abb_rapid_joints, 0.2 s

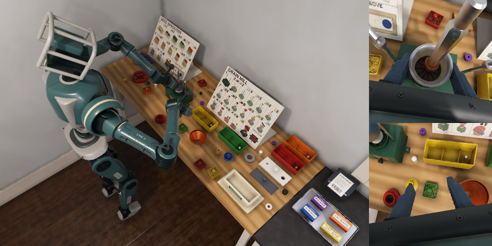R joints 67 72 -78 123 -119 56 34, 469 -256 190, 52 22 -83, 39 -92 0, 58. L joints 91 3 -121 77 -134 57 100, 609 -15 128, 71 0 -71, -1 -100 -1, 68. Torso joints 493. Base. Camera -151 -1021 1371, 38 47 -79, 78 -63 0
T_ROB_R: MoveAbsJ [66.9,72.4,-77.6,123.0,-119.3,55.7,33.8], vmax, fine, tool0;
T_ROB_R: g_MoveTo 58.4;
T_ROB_L: MoveAbsJ [90.7,2.8,-120.8,76.9,-134.5,57.0,100.2], vmax, fine, tool0;
T_ROB_L: g_MoveTo 67.7;
Set_torso [493.4];
Set_base [0.0,0.0,0.0];

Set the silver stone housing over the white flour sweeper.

T_ROB_L: MoveAbsJ [90.1,2.6,-121.0,76.4,-135.0,56.8,100.4], vmax, fine, tool0;
T_ROB_L: g_MoveTo 57.7;
